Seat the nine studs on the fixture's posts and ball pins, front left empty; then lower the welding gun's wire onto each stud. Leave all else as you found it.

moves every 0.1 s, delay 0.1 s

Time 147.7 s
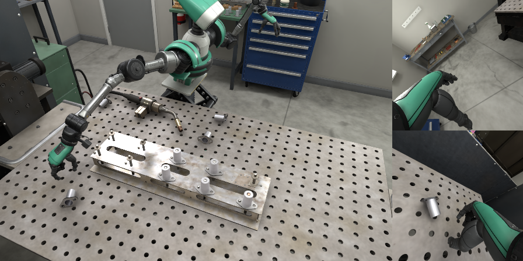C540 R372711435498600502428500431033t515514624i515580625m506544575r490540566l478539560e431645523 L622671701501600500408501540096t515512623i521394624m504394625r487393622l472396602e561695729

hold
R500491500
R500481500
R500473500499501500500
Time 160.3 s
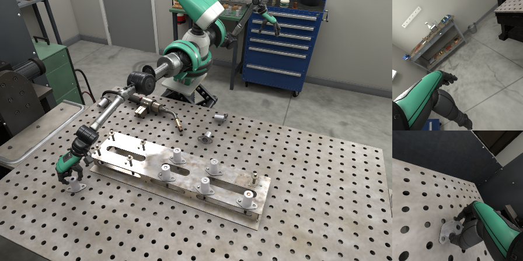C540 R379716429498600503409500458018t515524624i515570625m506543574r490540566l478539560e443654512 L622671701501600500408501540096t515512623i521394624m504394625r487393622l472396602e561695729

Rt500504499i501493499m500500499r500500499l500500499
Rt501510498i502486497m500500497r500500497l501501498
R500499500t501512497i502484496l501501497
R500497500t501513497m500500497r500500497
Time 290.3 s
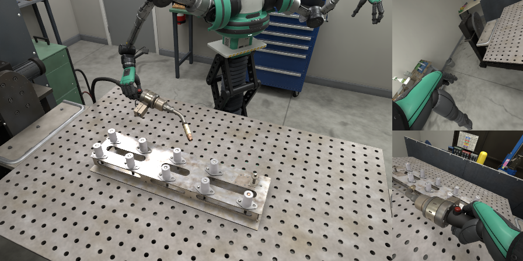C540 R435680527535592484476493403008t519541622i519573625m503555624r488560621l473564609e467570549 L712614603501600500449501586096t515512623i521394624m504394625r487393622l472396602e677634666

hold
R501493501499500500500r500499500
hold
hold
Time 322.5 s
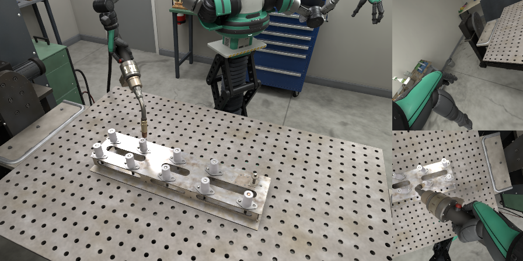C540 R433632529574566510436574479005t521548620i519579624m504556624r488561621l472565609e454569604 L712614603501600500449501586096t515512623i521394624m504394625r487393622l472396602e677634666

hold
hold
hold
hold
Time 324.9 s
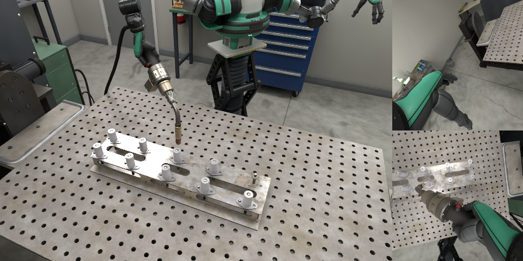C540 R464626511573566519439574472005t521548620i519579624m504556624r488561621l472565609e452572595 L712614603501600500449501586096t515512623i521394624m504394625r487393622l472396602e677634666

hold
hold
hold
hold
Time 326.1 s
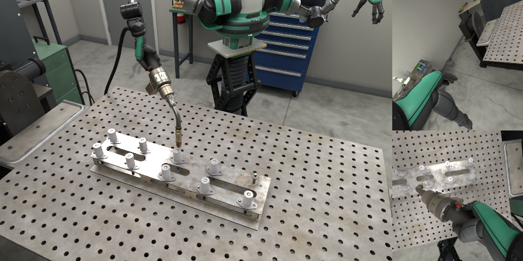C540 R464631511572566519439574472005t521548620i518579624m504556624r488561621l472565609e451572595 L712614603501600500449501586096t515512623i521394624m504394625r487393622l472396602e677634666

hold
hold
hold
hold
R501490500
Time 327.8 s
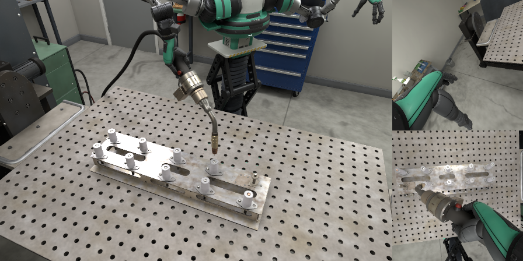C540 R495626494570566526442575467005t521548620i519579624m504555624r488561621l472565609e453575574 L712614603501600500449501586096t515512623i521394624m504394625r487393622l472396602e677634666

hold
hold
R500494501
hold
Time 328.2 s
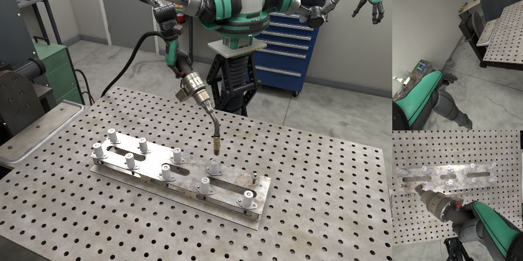C540 R497626493571566526442575467005t521548620i519579624m504556624r488561621l472565609e453576572 L712614603501600500449501586096t515512623i521394624m504394625r487393622l472396602e677634666

hold
hold
hold
hold
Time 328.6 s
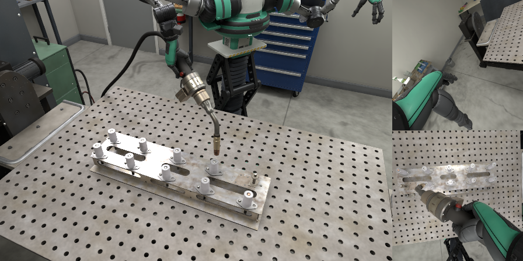C540 R497626493571566526442575467005t521548620i519579624m504556624r488561621l472565609e453576572 L712614603501600500449501586096t515512623i521394624m504394625r487393622l472396602e677634666

hold
hold
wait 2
R501499501498500501500
R501504501
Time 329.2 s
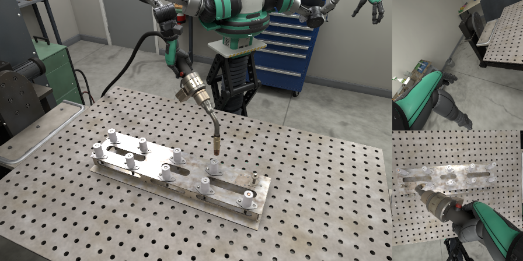C540 R497626493571566525442575467005t521548620i519579624m504556624r488561621l472565609e453576572 L712614603501600500449501586096t515512623i521394624m504394625r487393622l472396602e677634666

R501507501
R501505501
R501502501
R501500501
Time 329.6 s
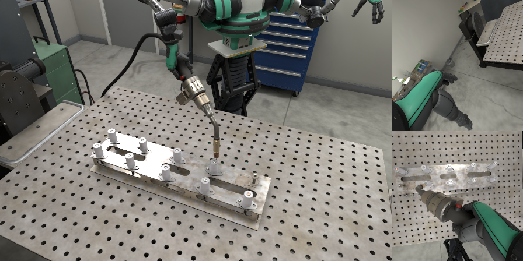C540 R497630493570566526442575467005t521548620i518579624m504555624r488561621l472565609e453577572 L712614603501600500449501586096t515512623i521394624m504394625r487393622l472396602e677634666

hold
hold
hold
R500490501
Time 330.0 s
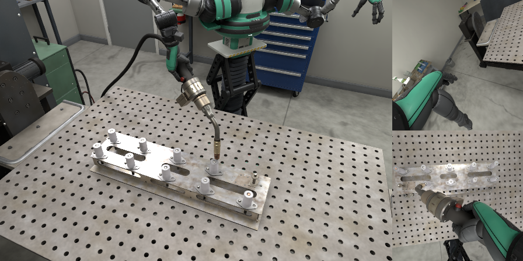C540 R497631493570566526442574466004t521548620i519579624m504555624r488561621l472565609e453577572 L712614603501600500449501586096t515512623i521394624m504394625r487393622l472396602e677634666

R500483501
R500475501
R500469501
R501465501497500501500
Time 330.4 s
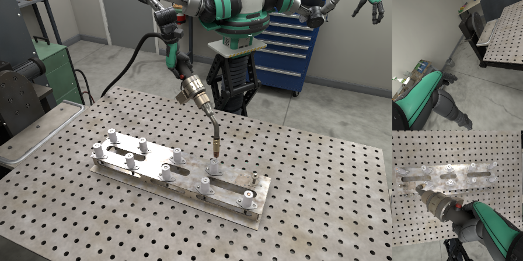C540 R497628493570566526442574467005t521548620i518579624m504555624r488561621l472565609e453576572 L712614603501600500449501586096t515512623i521394624m504394625r487393622l472396602e677634666

R501465500496500501500
R500473495493498503500
R500485490490497506500
R500497485487495508500
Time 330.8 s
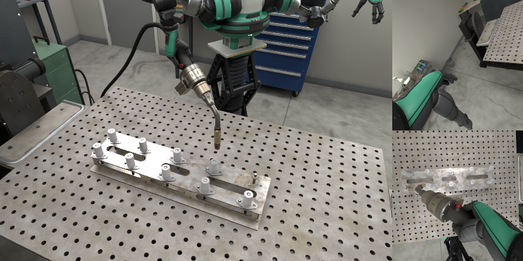C540 R497617492569568525442573464004t521548620i519579624m504555624r488561621l472565609e453575571 L712614603501600500449501586096t515512623i521394624m504394625r487393622l472396602e677634666

R500504483484495509500
R499507481483494509500
R499508481482494510500
R500509482482494510500
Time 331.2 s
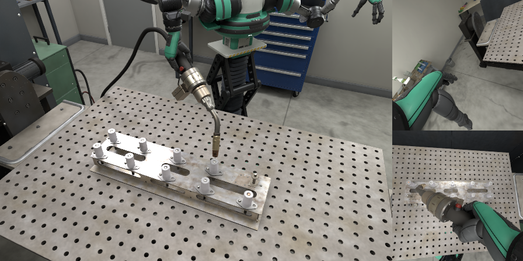C540 R496620485559579517438558447005t521548620i518579624m504555624r488561621l472565609e453576571 L712614603501600500449501586096t515512623i521394624m504394625r487393622l472396602e677634666

R500508483482495510500
R499507483481495510500
R499507482480494510500
R499507482480494509500
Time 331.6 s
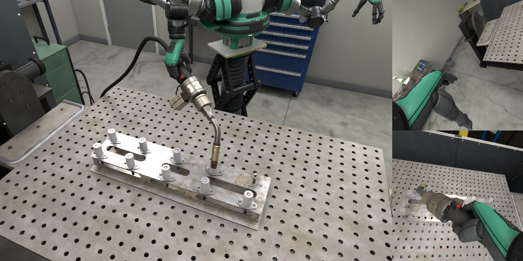C540 R495627476547588505437537432005t521547620i518579624m504555624r488561621l472565609e453576570 L712614603501600500449501586096t515512623i521394624m504394625r487393622l472396602e677634666

R500507482481494509500
R500507482481494509500
R500507483481494509500
R500504486482495507500
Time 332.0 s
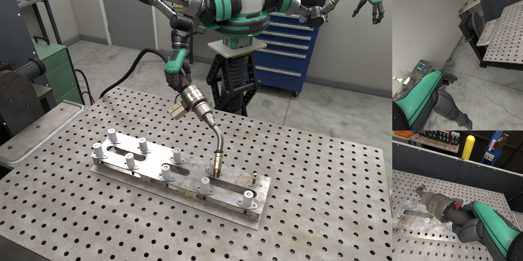C540 R494634467534593488441511420005t520546620i518577624m504554624r488561621l472565609e454576569 L712614603501600500449501586096t515512623i521394624m504394625r487393622l472396602e677634666

R500501489485496506500
R500497495
R500494499493499501500
R500492502
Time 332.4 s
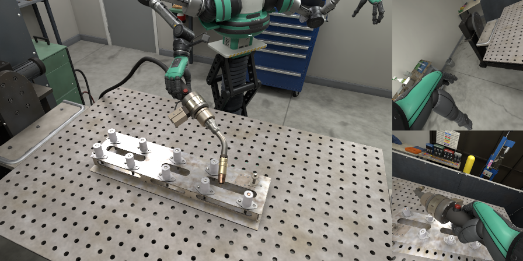C540 R494637462528594478445497416005t520545620i518576624m504553623r488561621l473565609e454577568 L712614603501600500449500586096t515512623i521394624m504394625r487393622l472396602e677634666

R500491502495500499500
hold
hold
hold
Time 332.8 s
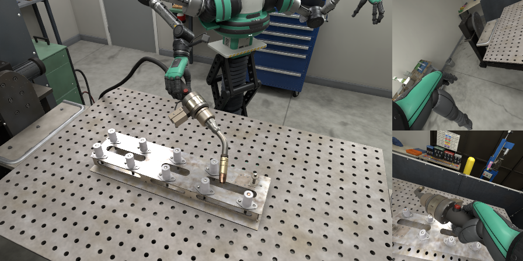C540 R493637462528593477446495416005t520545621i518576624m504553623r488561621l473565609e454576568 L712614603501600500449501586096t515512623i521394624m504394625r487393622l472396602e677634666

hold
hold
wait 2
B498499496
B492496482
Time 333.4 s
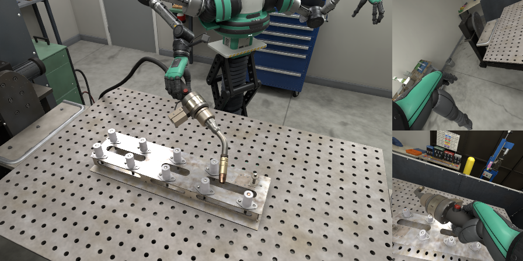C540 R493637462528593477446495416005t520545621i518576624m504553623r488561621l473565609e454576568 L712614603501600500449501586096t515512623i521394624m504394625r487393622l472396602e677634666

B483492464
R495493505496501498500 B476488448
B471486439
B470486436
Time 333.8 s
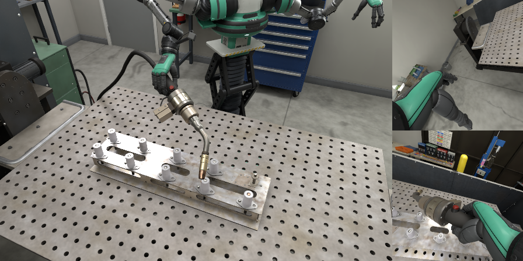C540 R476638472525594475439495421006t520542621i519575625m504552623r488561621l472565609e444577582 L706615592500600500457500590096t515512623i521394624m504394625r487393622l472396602e675634660

B471487440
R505491502496500499500 B477489451
R509490499 B485493468
hold
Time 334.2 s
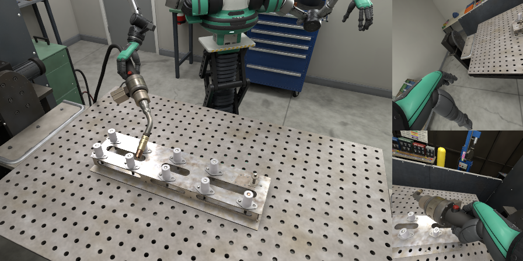C540 R438638498522593470426496433006t520543621i518575625m504552623r488561621l472565609e429576611 L686613579501600500472501596096t515512623i521394624m504394625r487393622l472396602e669634648

hold
hold
hold
hold
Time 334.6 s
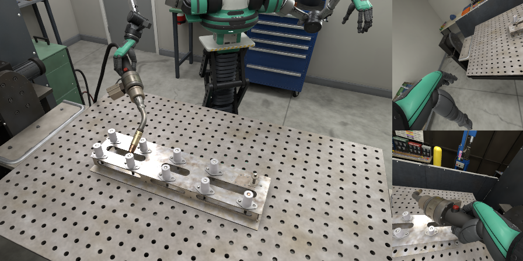C540 R436637501521593470425496434006t520543621i519575625m504552623r488561621l472565609e427576615 L686614575501600500474500597096t515512623i521394624m504394625r487393622l472396602e668634647

hold
hold
hold
hold
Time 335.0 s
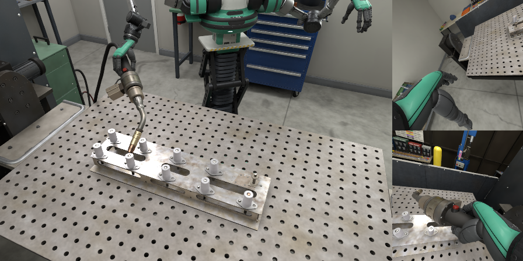C540 R435637501522593469425496434006t520543621i519575625m504552623r488561621l472565609e427576615 L684614576501600500475501597096t515512623i521394624m504394625r487393622l472396602e668634647

hold
R501493503
hold
hold
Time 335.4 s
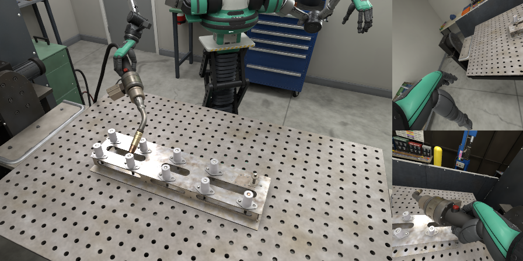C540 R436638501522593470425496434006t520543621i519575625m504552623r488561621l472565609e427576615 L685614576501600500474500597096t515512623i521394624m504394625r487393622l472396602e668634647

hold
hold
hold
R502492501
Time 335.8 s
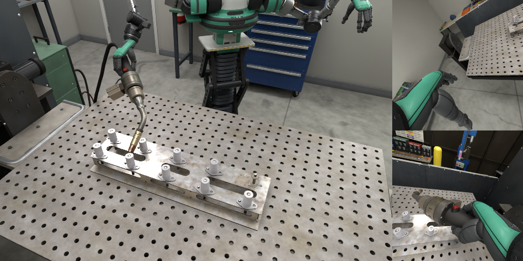C540 R436638501522593469425496434006t520543621i519575625m504552623r488561621l472565609e427576615 L685614576501600500474501597096t515512623i521394624m504394625r487393622l472396602e668634647

hold
hold
R495499503494496500500
R489507504491492500500
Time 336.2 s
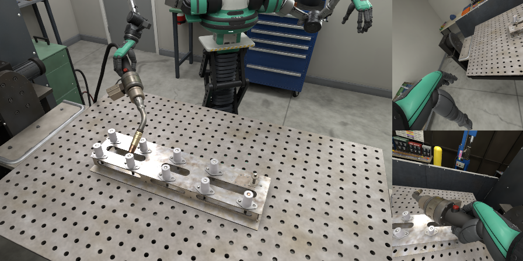C540 R436638501522593469425496434006t520543621i518575625m504552623r488561621l472565609e427576615 L685614576501600500474500597096t515512623i521394624m504394625r487393622l472396602e668634647

R483515505489488500500
R481517506488486499500
R481517506488486499500
R482515506488487499500
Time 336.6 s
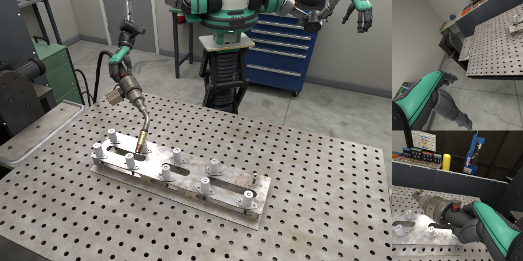C540 R430645502527590465436490424006t520542621i518575625m504552623r488561621l472565609e427576617 L685614576501600500474500597096t515512623i521394624m504394625r487393622l472396602e668634647

R482514505488488499500
R481513504488487499500e510483469
R479514504487486499500e508491465
R476516502485484499500e500512470
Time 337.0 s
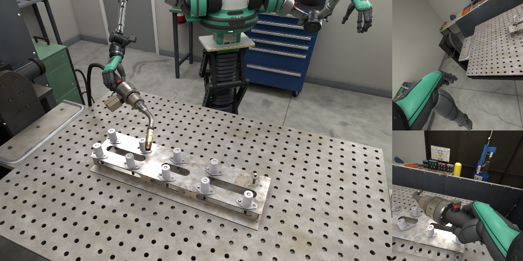C540 R423655503535585461451481415006t520543621i518575625m504552623r488561621l472565609e429572612 L685614576501600500474501597096t515512623i521394624m504394625r487393622l472396602e668634647

R477518504485484498500t501527484l501499500e491533481
R482519511487486498500e490535490
R487517521489488499500e494524497
R495510535491492500500e496509504
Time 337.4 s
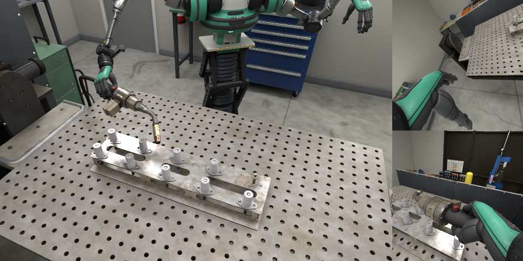C540 R414665505543580458471468410006t520542621i518574625m504552623r488561621l473564609e428580602 L685614576501600500474500597096t515512623i521394624m504394625r487393622l472396602e668634647

R503506547494496500500e498496510
R507505554495499500500e501487513
R508504556496500500500e501487513
R508504557496500500500e502488509
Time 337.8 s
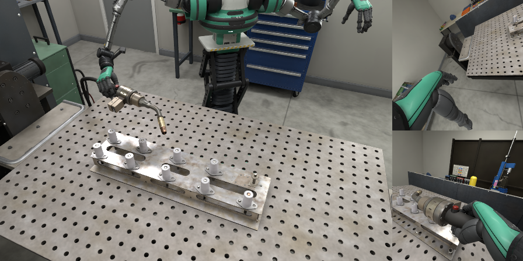C540 R413672521543579456478462410006t519541622i518574625m504551623r488561621l473564609e427580605 L685614576501600500474501597096t515512623i521394624m504394625r487393622l472396602e668634647

R507505558497499500500t501529484i502487497m501496498l500501500
R507506558497499500500
R507506557497500500500
R508506558497500500500
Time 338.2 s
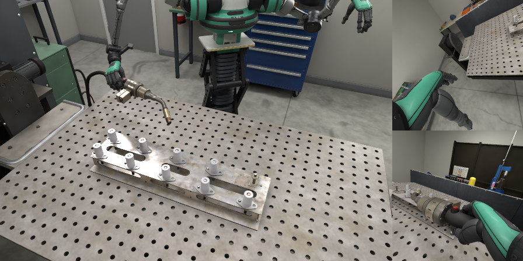C540 R415676544539580455479460411007t519541622i519573625m504551623r488561621l472565609e428575609 L685614576501600500474501597096t515512623i521394624m504394625r487393622l472396602e668634647

R509507557498500500500
R510510549498499500500
R510514539498498499500
R510520528499497497500
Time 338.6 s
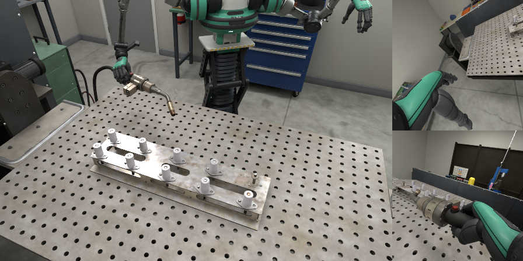C540 R417681565536581454480458411007t519541622i519573625m505552623r488561621l472565609e428576610 L685614576501600500474501597096t515512623i521394624m504394625r487393622l472396602e668634647

R510524521500496496500
R510525517501496496500
R510523517500497497500
R509519515500497497500
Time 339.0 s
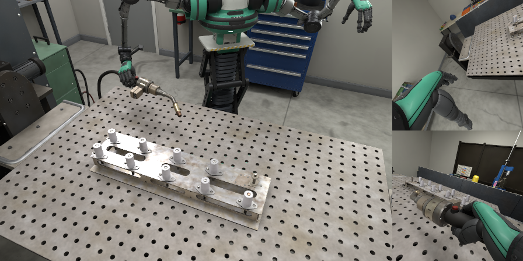C540 R421693574539582458484461409007t519541622i519573625m505552623r488561621l472565609e425586607 L685614576501600500474501597096t515512623i521394624m504394625r487393622l472396602e668634647

R508514513
R505506508
R503498504498500498500
R501494501
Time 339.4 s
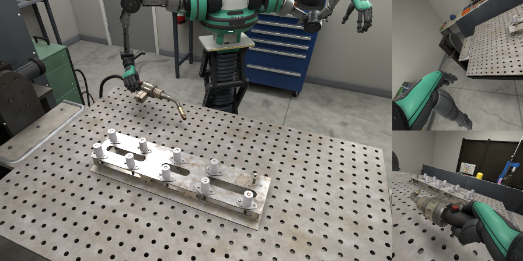C540 R424701579541583461487463408007t519540622i519573625m505552623r488561621l472565609e424594605 L685614576501600500474501597096t515512623i521394624m504394625r487393622l472396602e668634647

hold
R501494501498500497500
R501494501498500496500
R501494501498500496500
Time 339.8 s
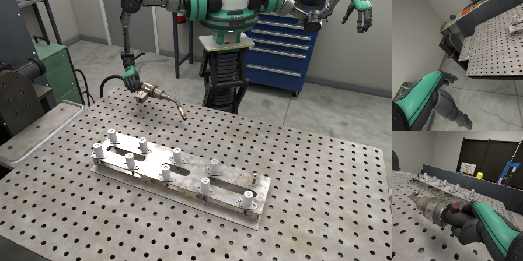C540 R424701579541583461487463408007t519541622i519573625m505552623r488561621l472565609e424594605 L685614576501600500474501597096t515512623i521394624m504394625r487393622l472396602e668634647

hold
R501493501498500497500
hold
hold
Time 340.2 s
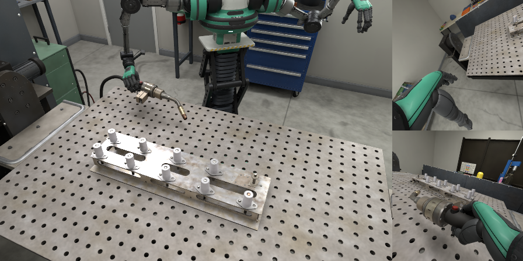C540 R424701579542582462487464408007t519541622i519573625m505552623r488561621l472565609e424594605 L685614576501600500474501597096t515512623i521394624m504394625r487393622l472396602e668634647

hold
R500500501497501496500
R500507500497502495500
R499514499497503495500
